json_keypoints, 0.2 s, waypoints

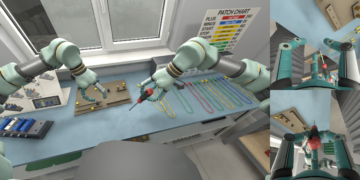R 431 -23 1033, -1 52 -86, -90 38 24, 25, tips 0 -21 145, 16 9 146, -19 10 146. L 446 220 988, 0 -29 -96, 99 15 -5, 55, tips 0 36 147, 31 -18 147, -31 -18 147. Base. Head 5 46. Camera 107 7 1393, 69 6 -72, 8 -100 0
{"right": {"points": [431.5, -85.4, 1135.7, 450.8, -31.8, 1027.8, 410.6, -14.8, 1038.3], "thumb": [0.0, -21.0, 145.3], "index": [16.5, 9.2, 145.5], "middle": [-19.0, 9.9, 145.7]}, "left": {"points": [446.4, 254.0, 1103.1, 483.2, 225.1, 986.4, 408.9, 214.1, 989.9], "thumb": [0.0, 35.9, 146.7], "index": [30.5, -18.1, 146.9], "middle": [-30.7, -17.6, 146.8]}, "base": [0.0, 0.0, 0.000], "head": [0.082, 0.798]}

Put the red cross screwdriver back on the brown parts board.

{"right": {"points": [432.2, -86.8, 1093.6, 445.8, -6.9, 1003.8, 416.4, -1.1, 1009.7], "thumb": [-2.0, -0.7, 135.0], "index": [5.0, 0.9, 139.2], "middle": [5.0, -10.3, 128.0]}, "left": {"points": [435.5, 230.1, 1095.9, 472.5, 166.9, 993.9, 398.3, 163.7, 996.0], "thumb": [0.0, 35.9, 147.0], "index": [30.6, -18.2, 146.9], "middle": [-30.1, -17.3, 146.1]}, "base": [0.0, 0.2, 0.000]}
